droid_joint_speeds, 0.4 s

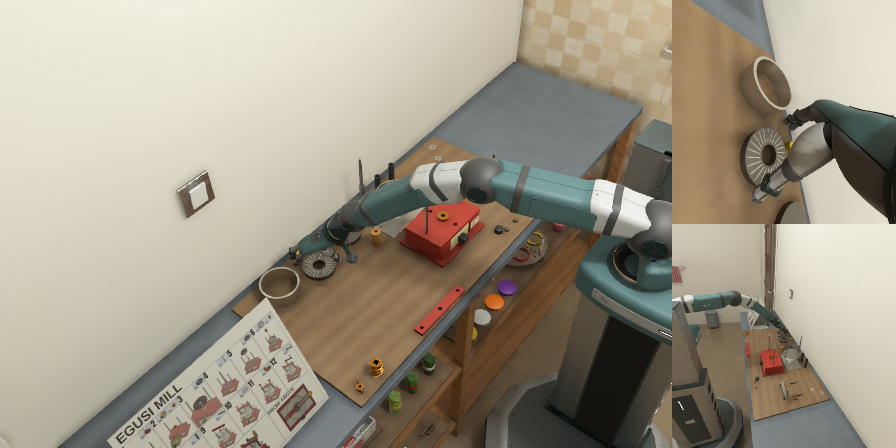R joints 71 78 52 11 -25, 307 -716 56, -21 -17 -96, 63 -78 0, 96, tips 15 -12 123, 24 106 124, 7 106 125. Torso joints 739. Base. Camera 1074 188 1378, -48 -51 -71, -67 74 -8

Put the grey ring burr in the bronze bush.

[0.02, 0.20, -0.21, 0.02, -0.01, 0.00, 0.000, 0.000, 0.000, 0.000, 0.000, 0.000, 0.000, 0.000, 0.000, 0.000, 0.000, 0.000, 0.000]
